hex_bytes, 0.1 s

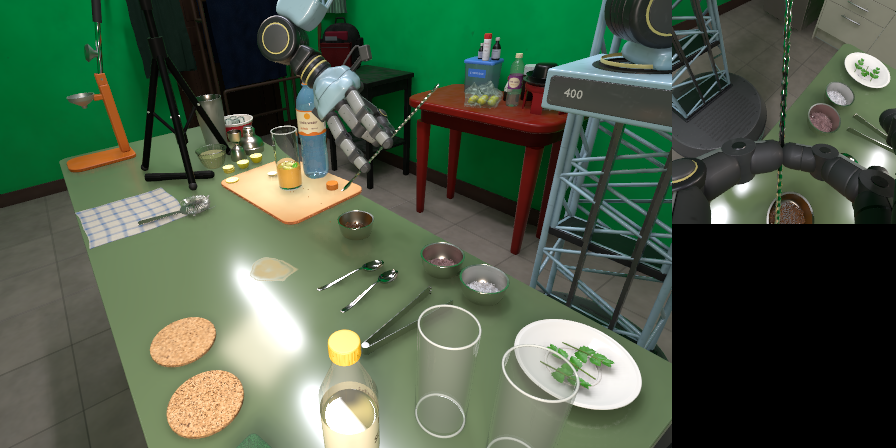R 81 274 767, 68 64 -36, -37 -13 -92, 0, tips 0 -12 159, 30 95 176, 0 7 160, -30 95 176. Camera 475, -3 51 86, 100 7 0

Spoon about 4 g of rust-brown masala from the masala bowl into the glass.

80382E8A688380B7ABFFF800800800800800800800800800800800800
